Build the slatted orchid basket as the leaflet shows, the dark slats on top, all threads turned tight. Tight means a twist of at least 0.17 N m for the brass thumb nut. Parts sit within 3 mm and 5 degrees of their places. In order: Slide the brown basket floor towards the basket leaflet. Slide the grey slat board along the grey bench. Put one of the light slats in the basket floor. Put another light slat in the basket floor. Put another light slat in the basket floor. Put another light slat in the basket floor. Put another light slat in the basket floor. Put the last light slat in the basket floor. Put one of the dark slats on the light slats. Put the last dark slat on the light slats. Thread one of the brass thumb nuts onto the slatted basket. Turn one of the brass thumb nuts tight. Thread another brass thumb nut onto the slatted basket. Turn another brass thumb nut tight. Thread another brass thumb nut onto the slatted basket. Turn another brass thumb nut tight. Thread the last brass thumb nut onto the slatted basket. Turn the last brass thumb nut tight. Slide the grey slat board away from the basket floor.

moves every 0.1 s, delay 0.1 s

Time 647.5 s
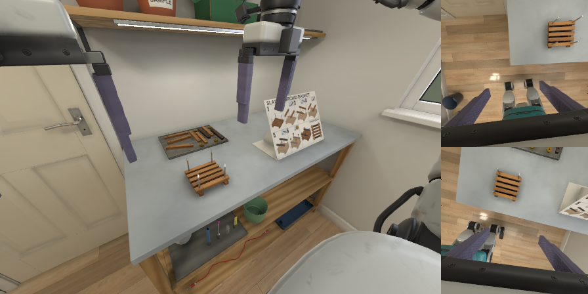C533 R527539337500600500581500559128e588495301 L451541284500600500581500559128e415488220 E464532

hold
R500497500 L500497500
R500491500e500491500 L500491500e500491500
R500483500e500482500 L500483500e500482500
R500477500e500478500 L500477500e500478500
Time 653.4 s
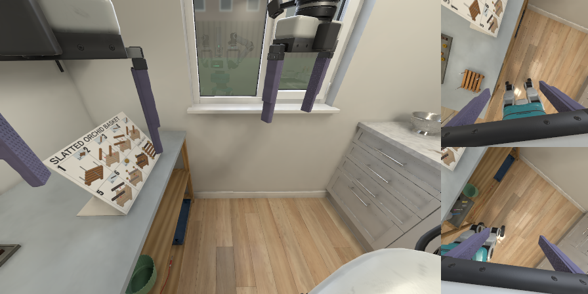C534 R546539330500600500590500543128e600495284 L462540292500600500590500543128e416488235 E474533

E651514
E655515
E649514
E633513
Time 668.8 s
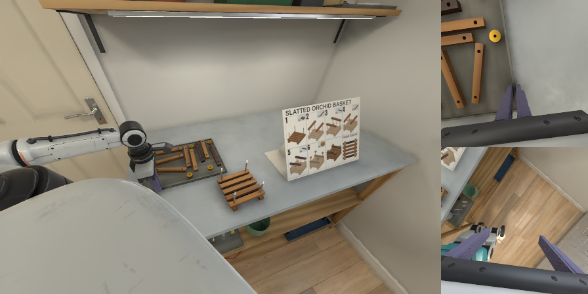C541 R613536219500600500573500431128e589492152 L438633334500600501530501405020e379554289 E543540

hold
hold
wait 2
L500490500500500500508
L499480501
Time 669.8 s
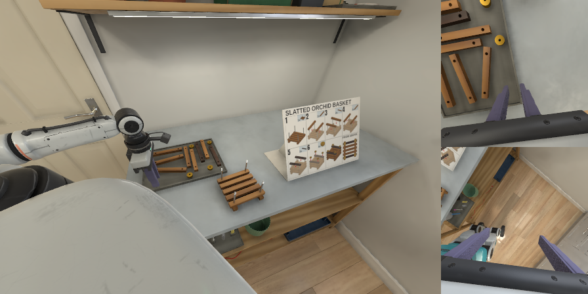C541 R614536219500600500572500431128e589492152 L437624338500600500524500403029e379553290 E543540

L495501534500517501500
L496505527501513501500
L497510515501508500500
L499513507
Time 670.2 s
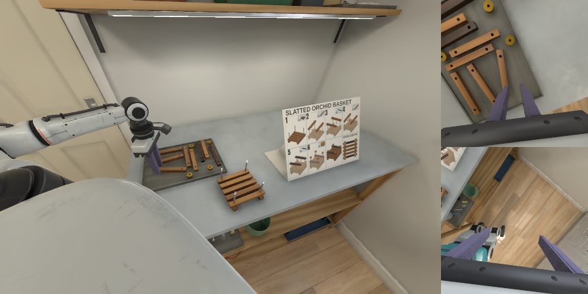C541 R613536219500600500573500431128e589492152 L435623352500600500500500400029e383552299 E543540

L499510502500501500500
L500504501
L500501500
hold
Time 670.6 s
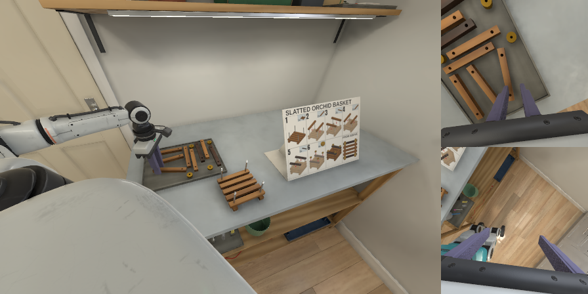C541 R613536219500600500572500431128e589492152 L435627354500600499497499400029e383551300 E543540

hold
hold
R500500500500500500460
R500500500500500500460
R500500500500500500460
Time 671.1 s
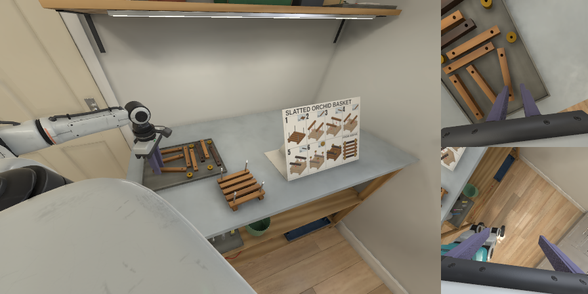C541 R613536219500600500572500431128e589492152 L435627354500600500497500400029e383551300 E543540

R500500500500500500460
R500500500500500500460
R500500500500500500460
R500500500500500500460
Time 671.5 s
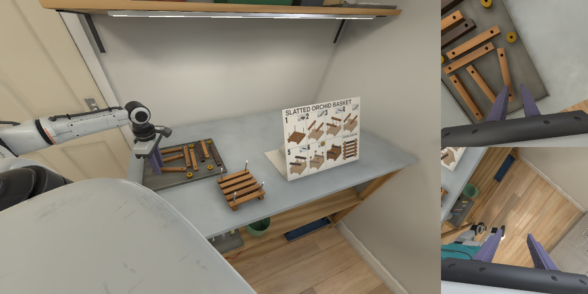C541 R613536219500600500572500431055e589492152 L435627354500600500497500400029e383551300 E543540

R500500500500500500464
hold
hold
hold
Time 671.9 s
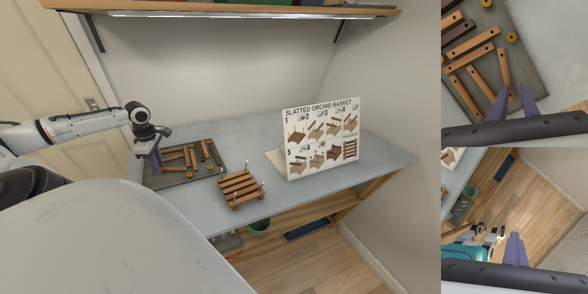C541 R613536219500600500572500431000e589492152 L435627354500600500497500400029e383551300 E543540

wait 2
R501501498
R502502495501500500500
R502504492502501501500
R503506490503501502500e500508487
R504508488504501502500e499510484
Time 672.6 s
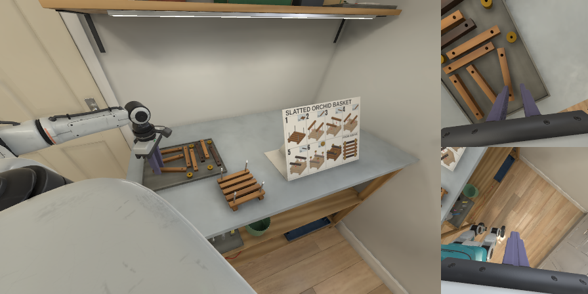C541 R614537217499600501572501431000e589494150 L435627354500600500497500400029e383551300 E543540

R504511486504500502500e500514481
R503514485505500503500e501519479
R502518485506499504500e502523477
R501521487507498504500e503527477
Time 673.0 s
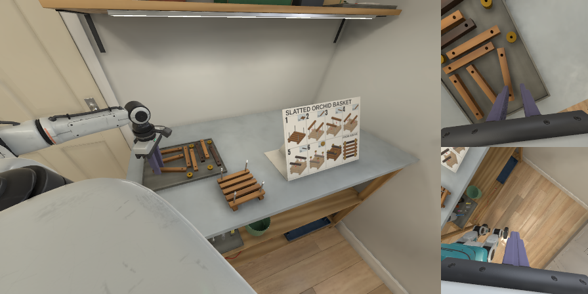C541 R616542211495600508571509431000e589500141 L435627354500600500497500400029e383551300 E543540

R499525491507498504500e504531478
R498528495508497504500e505535480
R498531502510496504500e506539483
R498535511511496504500e508541488
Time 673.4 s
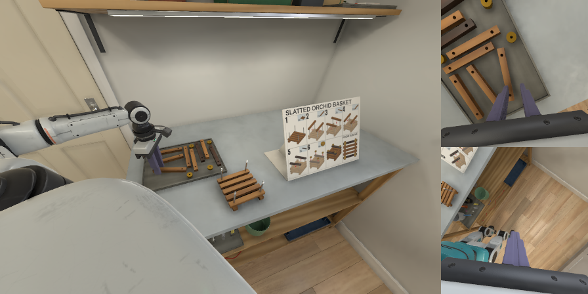C541 R615553207489597519573521435000e591514131 L435627354500600500497500400029e383551300 E543540

R500536519511496503500e510541494
R503535528512497501500e510540498
R506534535512499499500e511538503
R508533540512500498500e512534508
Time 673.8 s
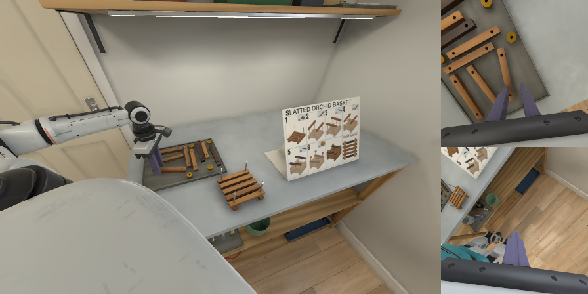C541 R616568215483592536575535444000e595532128 L435627354500600500497500400029e383551300 E543540

R508531545512501497500e512532510
R506528549512501496500e513530514
R502525553512499495500e513524518
R498521557512497494500e513519520
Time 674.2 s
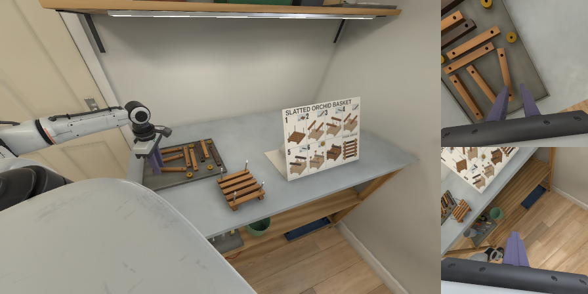C541 R619582234487585551576542451000e600548133 L435627354500600500497500400029e383551300 E543540

R491517558513496493500e512516521
R484513559513494492500e512515523
R477509559513492492500e513512528
R471504558513491492500e512509528
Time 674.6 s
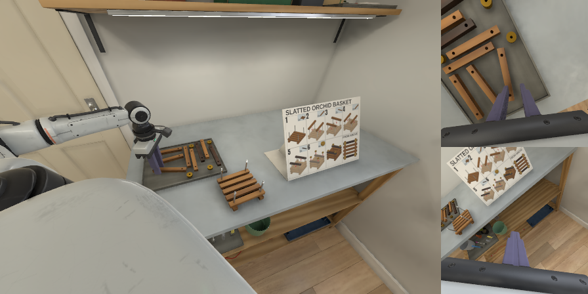C541 R615590259491575565584541464000e606556144 L435627354500600500497500400029e383551300 E543540

R465501554513489492500e511506529
R459499549513488492500e511500530
R455497544513487491500e510497529
R452495539512486491500e508498531
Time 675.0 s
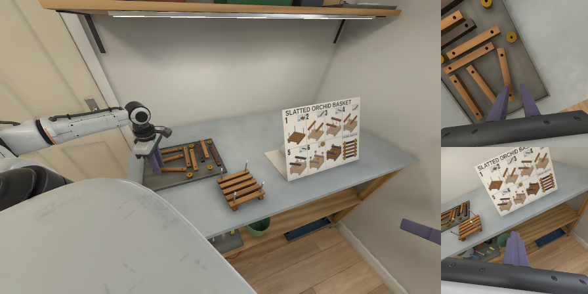C541 R600591284487563577593535487000e612558158 L435627354500600500497500400029e383551300 E543540

R449495532511485492500e507494531
R449496525511485493500e506491527
R450497519510485493500e505489525
R451498513509485493500e503488526
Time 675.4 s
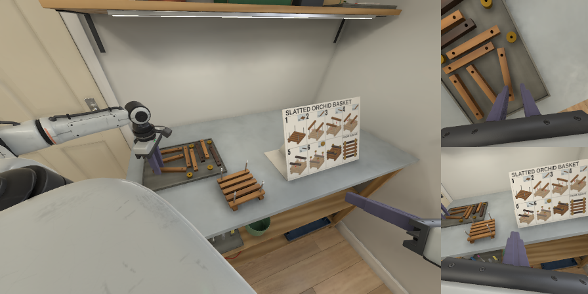C541 R578589299476552582596523513000e615556171 L435627354500600500497500400029e383551300 E543540

R454500508508486494500e502487524
R457501503507487495500e501488521
R461502499505487495500e501487518
R467503497504488496500e500489516
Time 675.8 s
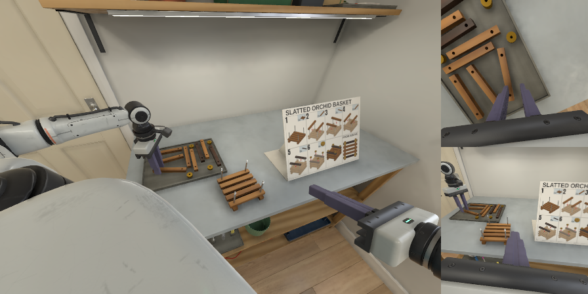C541 R557589303463544582593511536000e616551181 L435627354500600500497500400029e383551300 E543540

R472504496504490496500e499489515
R476504495503491497500
R481504495502492498500
R486503496501494498500
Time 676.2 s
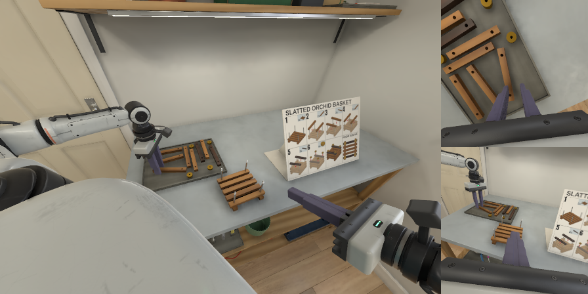C541 R545591302453542578586503550000e616546188 L435627354500600500497500400029e383551300 E543540

R490502496501496498500e500495504
Re500495502
R498501499
hold
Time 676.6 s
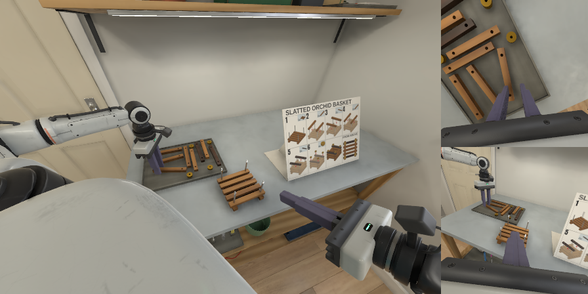C541 R540592300449542575583500556000e616544190 L435627354500600500497500400029e383551300 E543540

R500500500
hold
L503500501
L511500505500498500500
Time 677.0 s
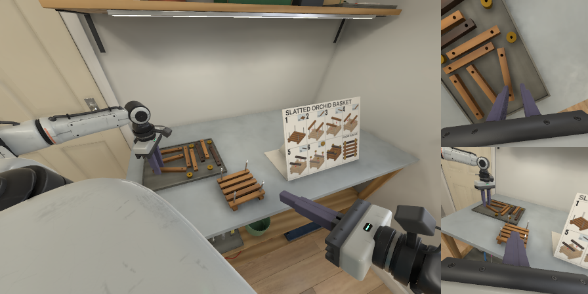C541 R540592300449542575583500556000e616544190 L435627354500600500497500400029e383551300 E543540

L518500509
L519500510500498500500
L515500508500498500500
L508500504
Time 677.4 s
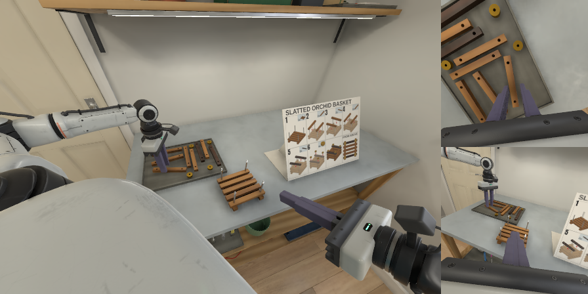C541 R540592300449542575583500556000e616544190 L441627357500600500499500400029e387550306 E543540

L503500501
hold
hold
L500506500
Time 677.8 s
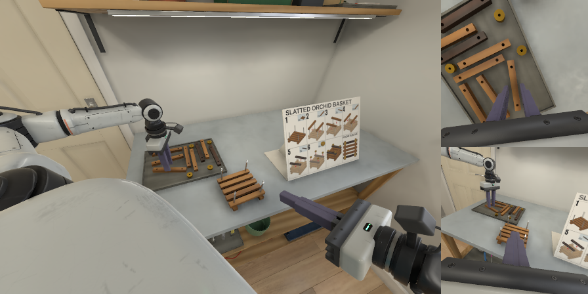C541 R540592300449542575583500556000e616544190 L444627358500600500501500400029e388549308 E543540

L500512500
L500514500
L500511500
L499507500
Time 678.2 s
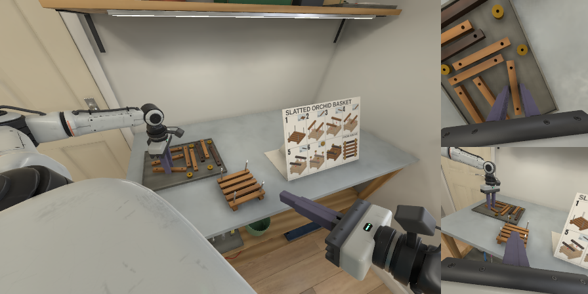C541 R540592300449542575583500556000e616544190 L444632358500600500500500400029e389549309 E543540

hold
L500501500
L501500500501500500471
hold
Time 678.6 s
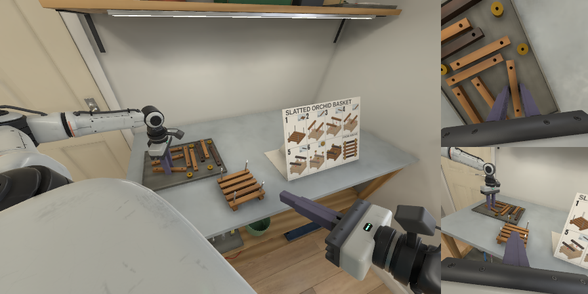C541 R540592300449542575583500556000e616544190 L443633358500600500500500400029e389549309 E543540

hold
hold
hold
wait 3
L500489500
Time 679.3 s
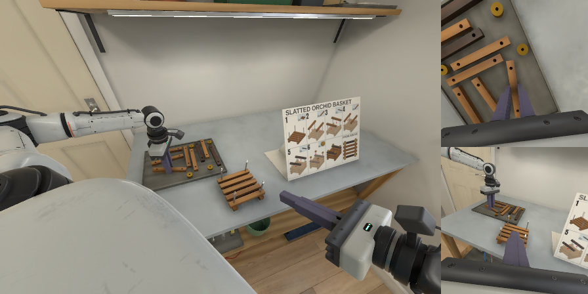C541 R540592300449542575583500556000e616544190 L444633358500600501500501400017e389549309 E543540

L501476500
L505464497499503500500
L512457494499506500500e502504502
L523458490500512500500
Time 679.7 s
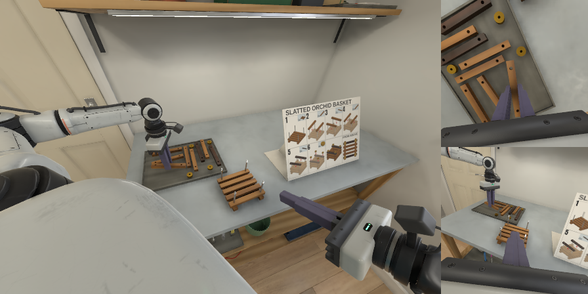C541 R540592300449542575583500556000e616544190 L445623358500600500499501400017e388549308 E543540

L534464485500518501500
L543475481499523501500
L549484479499526500500
L551492477500527500500
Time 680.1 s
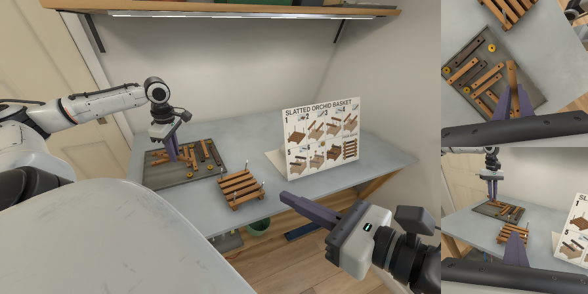C541 R540592300449542575583500556000e616544190 L458608351499600501474500404017e393547315 E543540

L552497477500528499500
L553500477499528499500
L554501477499528499500
L552501477500527499500e545484525
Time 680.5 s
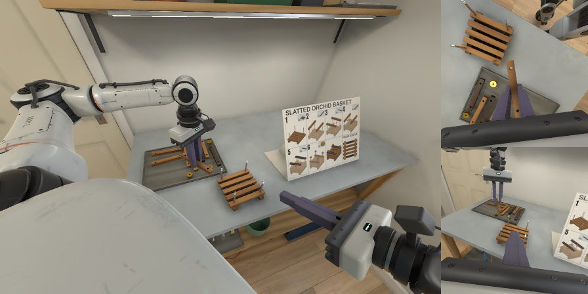C541 R540592300450542575583500556000e616544190 L478606342499600501441500420017e407541328 E543540

L549500478500526499500
L541500482500522499500
L532503486499516500500
L519508492499510499500
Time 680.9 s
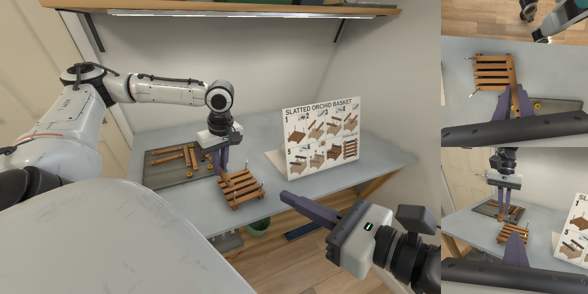C541 R540591300449542575583500556000e616543190 L501606331499600501412500453017e427535337 E543540

L509512497500505499500
L503509500
L500504500
hold
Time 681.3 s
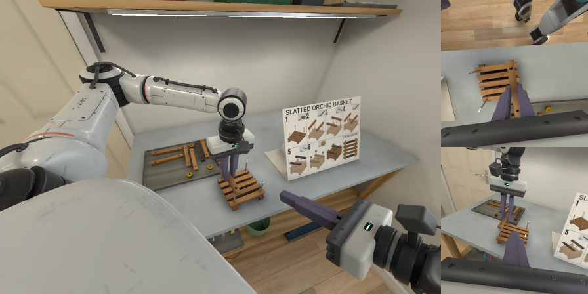C541 R540591300449542575583500556000e616543190 L507610329500600500408500462017e433535339 E543540

hold
hold
L500500500
L500501499
L500503499
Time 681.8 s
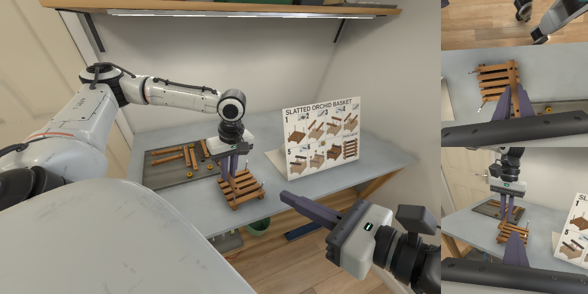C541 R540591300449542575583500556000e616543190 L507610329500600500408500461017e433535339 E543540

L500506500
L499507500
L499507500
L500507500
